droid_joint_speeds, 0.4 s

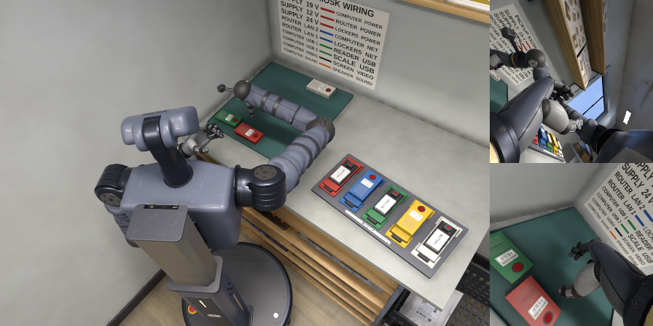R joints 70 31 -70 101 39 -95 75, 594 -122 95, 0 0 -100, 97 -26 0, 68, tips 15 5 124, 24 88 125, 6 89 125, -10 40 66, -21 39 60. L joints -6 12 -22 137 110 -45 19, 268 -24 282, -52 -77 38, -85 41 -34, 52, tips 15 -14 124, 21 -80 125, 4 -80 125, -12 -81 122, -27 -83 109. Torso joints 618. Base. Camera -436 -342 1154, 57 18 -80, 10 -98 -15

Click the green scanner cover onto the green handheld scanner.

[0.04, -0.81, -0.15, -0.66, -0.24, -0.28, 0.55, 0.29, 0.000, 0.000, 0.000, 0.000, 0.000, 0.000, 0.000, 0.000, 0.000, 0.000, 0.000, 0.000, 0.000, 0.000, 0.000, 0.00, 0.00, -0.01, -0.01, 0.00, 0.00, -0.01, 0.46, 0.000, 0.000, 0.000, 0.000, 0.000, 0.000, 0.000, 0.000, 0.000, 0.000, 0.000, 0.000, 0.000, 0.000, 0.000, 0.003, 0.000, 0.000, 0.000]
